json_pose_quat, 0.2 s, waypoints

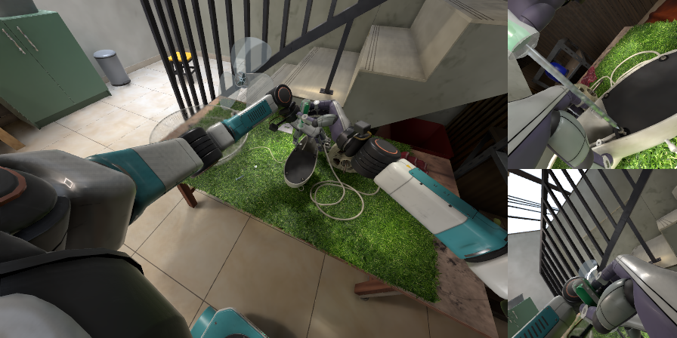R 619 163 274, -10 98 -17, 95 15 29, 12, tips 16 32 121, 21 60 122, 4 58 121, -13 59 119, -27 59 108. L 697 130 94, 20 -15 -97, -13 97 -18, 71, tips 15 -6 122, 20 -96 121, 3 -88 123, -12 -87 120, -28 -88 105. Camera 174 42 543, 53 35 -77, 55 -84 0
{"right": {"position": [0.619, 0.163, 0.274], "rotation": [0.410, -0.422, -0.637, -0.498], "gripper": 0.012, "thumb": [0.016, 0.032, 0.121], "index": [0.021, 0.060, 0.122], "middle": [0.004, 0.058, 0.121], "ring": [-0.013, 0.059, 0.119], "little": [-0.027, 0.059, 0.108]}, "left": {"position": [0.697, 0.130, 0.094], "rotation": [0.095, -0.075, 0.989, -0.085], "gripper": 0.071, "thumb": [0.015, -0.006, 0.122], "index": [0.020, -0.096, 0.121], "middle": [0.003, -0.088, 0.123], "ring": [-0.012, -0.087, 0.120], "little": [-0.028, -0.088, 0.105]}}

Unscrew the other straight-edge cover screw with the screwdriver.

{"right": {"position": [0.620, 0.160, 0.269], "rotation": [0.440, -0.375, -0.680, -0.451], "gripper": 0.000, "thumb": [0.014, 0.056, 0.110], "index": [0.021, 0.045, 0.117], "middle": [0.005, 0.054, 0.119], "ring": [-0.013, 0.054, 0.117]}, "left": {"position": [0.697, 0.130, 0.093], "rotation": [0.094, -0.076, 0.989, -0.085], "gripper": 0.056, "thumb": [0.017, -0.020, 0.121], "index": [0.020, -0.091, 0.122], "middle": [0.004, -0.081, 0.123], "ring": [-0.013, -0.085, 0.120]}}
